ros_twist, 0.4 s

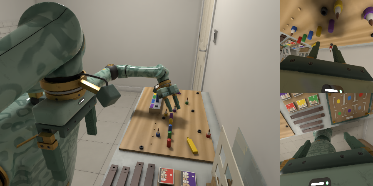R 377 -164 341, 0 0 -100, 0 -100 0, 110. L 553 451 97, 44 -45 -77, 72 69 0, 42. Base. Camera 553 -403 590, -19 88 -43, 98 21 -1

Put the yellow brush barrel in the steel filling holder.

right_twist: {linear: {x: 0.000, y: 0.000, z: 0.000}, angular: {x: 0.00, y: 0.00, z: 0.00}}
right_gripper: {position: 0.110}
left_twist: {linear: {x: 0.000, y: 0.000, z: 0.000}, angular: {x: 0.00, y: 0.00, z: 0.00}}
left_gripper: {position: 0.042}
cmd_vel: {linear: {x: 0.077, y: -0.013}, angular: {z: 0.029}}
